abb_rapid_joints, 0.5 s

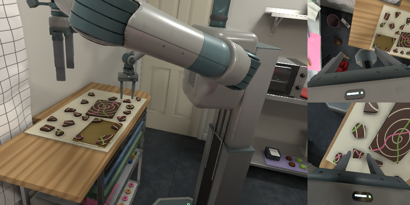R joints 50 93 -83 117 75 -60 -67, 350 -563 49, 0 0 -100, 100 10 0, 63. L joints 109 28 -88 97 108 -98 71, 586 104 413, 0 0 -100, 0 -100 0, 128. Torso joints 803. Base. Camera 421 842 634, -17 -90 -40, -99 14 10
T_ROB_R: MoveAbsJ [49.7,93.3,-82.8,117.3,75.3,-59.7,-67.2], vmax, fine, tool0;
T_ROB_R: g_MoveTo 62.7;
T_ROB_L: MoveAbsJ [108.8,27.6,-88.4,97.0,107.9,-98.1,71.0], vmax, fine, tool0;
T_ROB_L: g_MoveTo 128.0;
Set_torso [802.7];
Set_base [0.0,0.0,0.0];

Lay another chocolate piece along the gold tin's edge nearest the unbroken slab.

T_ROB_R: MoveAbsJ [48.4,92.0,-83.8,116.1,73.8,-57.8,-66.6], vmax, fine, tool0;
